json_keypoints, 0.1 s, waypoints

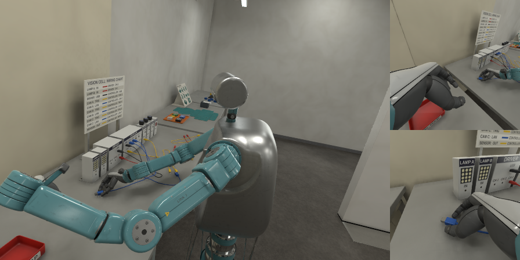R 600 60 14, 42 52 -74, 78 -63 0, 14, tips 16 27 125, 15 67 125, 6 44 74. L 515 402 232, -23 -63 -74, -94 34 0, 16, tips 15 -25 124, 16 -68 125, 7 -43 74. Base. Camera 50 913 694, 16 -94 -31, -97 -22 14
{"right": {"points": [548.9, -2.5, 102.9, 586.4, 70.7, 13.9, 612.6, 49.4, 13.9], "thumb": [16.0, 26.9, 124.7], "index": [15.1, 67.5, 125.3], "middle": [6.4, 43.8, 74.0]}, "left": {"points": [543.3, 477.4, 321.5, 498.6, 408.1, 232.5, 532.4, 395.7, 232.4], "thumb": [14.9, -24.8, 123.8], "index": [15.5, -68.2, 125.2], "middle": [6.6, -43.3, 74.2]}, "base": [0.0, 0.0, 0.000]}

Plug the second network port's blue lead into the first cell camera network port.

{"right": {"points": [549.2, -2.6, 102.6, 589.3, 68.3, 13.5, 610.2, 51.3, 13.4], "thumb": [14.9, 31.9, 124.6], "index": [15.0, 63.0, 125.2], "middle": [6.4, 43.8, 73.4]}, "left": {"points": [542.9, 477.3, 321.4, 498.5, 407.7, 232.4, 532.8, 395.5, 232.3], "thumb": [15.1, -23.9, 123.8], "index": [15.5, -69.0, 125.2], "middle": [6.6, -43.2, 74.2]}, "base": [0.0, 0.3, 0.000]}
